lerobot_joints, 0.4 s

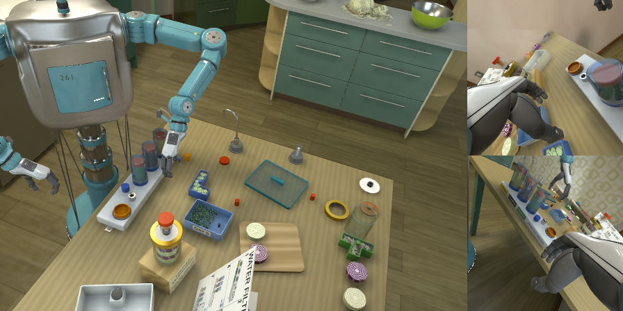R joints 82 61 -110 112 83 -29 -15, 399 -199 129, 0 1 -100, 45 89 0, 45, tips 15 17 124, 21 76 125, 4 77 125. L joints 94 57 -117 109 57 -32 35, 475 224 164, 3 3 -100, -81 58 -1, 70, tips 15 -4 125, 21 -89 125, 4 -89 126. Torso joints 437. Base. Camera 1391 -49 1146, -63 36 -69, 42 90 9
{"right_j1.pos": 82.1, "right_j2.pos": 60.9, "right_j3.pos": -109.7, "right_j4.pos": 111.9, "right_j5.pos": 83.1, "right_j6.pos": -28.9, "right_j7.pos": -14.5, "right_grip.pos": 46, "right_thumb_x.pos": 14.6, "right_thumb_y.pos": 16.8, "right_thumb_z.pos": 124.1, "right_index_x.pos": 21.1, "right_index_y.pos": 76.1, "right_index_z.pos": 125.3, "right_middle_x.pos": 3.7, "right_middle_y.pos": 76.7, "right_middle_z.pos": 125.0, "left_j1.pos": 93.7, "left_j2.pos": 56.9, "left_j3.pos": -116.9, "left_j4.pos": 109.4, "left_j5.pos": 56.6, "left_j6.pos": -32.4, "left_j7.pos": 35.2, "left_grip.pos": 73, "left_thumb_x.pos": 15.2, "left_thumb_y.pos": -4.0, "left_thumb_z.pos": 124.5, "left_index_x.pos": 21.4, "left_index_y.pos": -88.7, "left_index_z.pos": 125.4, "left_middle_x.pos": 3.5, "left_middle_y.pos": -88.9, "left_middle_z.pos": 125.7, "t1.pos": 437.1, "forward.pos": 0.0, "left.pos": 0.0, "turn_left.pos": 0.0}

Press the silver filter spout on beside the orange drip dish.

{"right_j1.pos": 81.9, "right_j2.pos": 60.7, "right_j3.pos": -109.8, "right_j4.pos": 111.7, "right_j5.pos": 83.0, "right_j6.pos": -28.8, "right_j7.pos": -14.5, "right_grip.pos": 47, "right_thumb_x.pos": 14.7, "right_thumb_y.pos": 16.9, "right_thumb_z.pos": 124.1, "right_index_x.pos": 21.8, "right_index_y.pos": 76.4, "right_index_z.pos": 125.3, "right_middle_x.pos": 3.7, "right_middle_y.pos": 76.8, "right_middle_z.pos": 124.9, "left_j1.pos": 100.7, "left_j2.pos": 74.6, "left_j3.pos": -120.3, "left_j4.pos": 112.0, "left_j5.pos": 82.2, "left_j6.pos": -30.6, "left_j7.pos": -3.0, "left_grip.pos": 73, "left_thumb_x.pos": 15.2, "left_thumb_y.pos": -4.2, "left_thumb_z.pos": 124.5, "left_index_x.pos": 21.4, "left_index_y.pos": -88.9, "left_index_z.pos": 125.4, "left_middle_x.pos": 3.6, "left_middle_y.pos": -89.1, "left_middle_z.pos": 125.7, "t1.pos": 438.5, "forward.pos": 0.0, "left.pos": -0.1, "turn_left.pos": 0.0}
